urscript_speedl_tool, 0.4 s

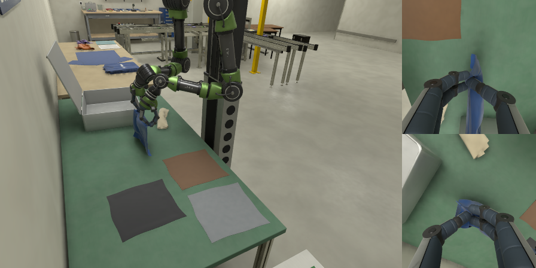R -331 627 1315, 0 100 0, 91 0 -41, 0, tips 0 -5 141, 12 8 145, -12 7 145. L -240 627 1142, 0 100 0, -93 0 -37, 0, tips 0 5 141, 12 -7 144, -12 -8 145. Base. Camera 817, 2 51 86, 100 -4 0

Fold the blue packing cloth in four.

speedl(in_tool([-0.065, -0.051, 0.063, 0.00, 0.00, 0.00]), a=5) # right
rq_move(255) # right
set_thumb([0.000, 0.000, 0.000]) # right
set_index([0.000, 0.000, 0.000]) # right
set_middle([0.000, 0.000, 0.000]) # right
speedl(in_tool([0.009, 0.084, 0.063, 0.00, 0.00, 0.00]), a=5) # left
rq_move(255) # left
set_thumb([0.000, 0.000, 0.000]) # left
set_index([0.000, 0.000, 0.000]) # left
set_middle([0.000, 0.000, 0.000]) # left
set_base([0.000, 0.000, 0.000])
